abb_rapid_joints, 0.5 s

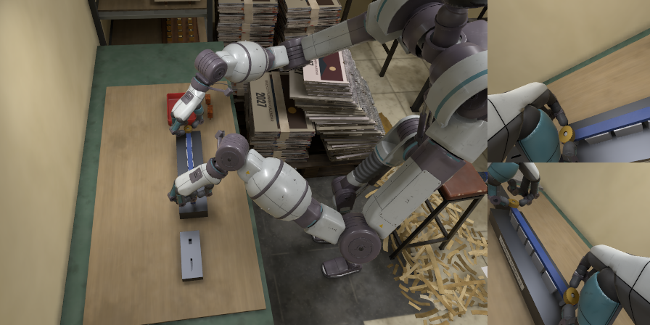R joints 52 30 -33 98 41 -75 5, 762 -139 84, 1 -1 -100, 87 50 0, 17, tips 23 31 133, 26 83 135, 8 54 90. L joints 48 20 -28 100 10 -91 40, 769 151 84, 1 -1 -100, -98 -21 0, 17, tips 24 -31 134, 26 -83 135, 9 -54 90. Torso joints 531. Camera 774 794 1126, -14 -59 -80, -99 16 6
T_ROB_R: MoveAbsJ [51.8,29.6,-32.7,97.6,41.2,-75.3,4.7], vmax, fine, tool0;
T_ROB_R: g_MoveTo 17.5;
T_ROB_R: Set_thumb [23.4,30.8,133.1];
T_ROB_R: Set_index [25.9,83.5,134.7];
T_ROB_R: Set_middle [8.5,53.9,90.4];
T_ROB_L: MoveAbsJ [47.8,19.7,-27.6,100.3,9.6,-90.8,39.8], vmax, fine, tool0;
T_ROB_L: g_MoveTo 17.1;
T_ROB_L: Set_thumb [24.3,-31.1,133.9];
T_ROB_L: Set_index [25.6,-83.3,135.0];
T_ROB_L: Set_middle [8.9,-53.9,90.0];
Set_torso [531.5];

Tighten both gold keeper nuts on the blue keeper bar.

T_ROB_R: MoveAbsJ [56.3,30.9,-34.3,89.6,62.5,-74.1,-25.2], vmax, fine, tool0;
T_ROB_R: g_MoveTo 8.6;
T_ROB_R: Set_thumb [24.6,38.3,131.3];
T_ROB_R: Set_index [27.0,75.2,132.9];
T_ROB_R: Set_middle [8.5,54.2,90.5];
T_ROB_L: MoveAbsJ [48.7,13.0,-27.9,97.4,-7.2,-103.7,58.1], vmax, fine, tool0;
T_ROB_L: g_MoveTo 0.0;
T_ROB_L: Set_thumb [25.5,-44.0,129.0];
T_ROB_L: Set_index [27.6,-70.6,130.5];
T_ROB_L: Set_middle [8.9,-54.1,89.0];
